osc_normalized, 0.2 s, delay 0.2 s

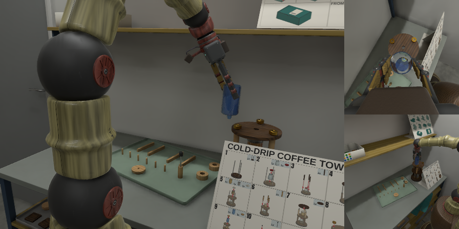R 565 -257 1219, 12 -47 -87, -97 -23 -1, 59. Base. Camera -361 -225 1397, 94 17 -28, 19 -98 2

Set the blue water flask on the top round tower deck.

[0.021, -0.196, -0.071, -0.003, -0.005, 0.092, 0.26, 0.000, 0.000, 0.000]
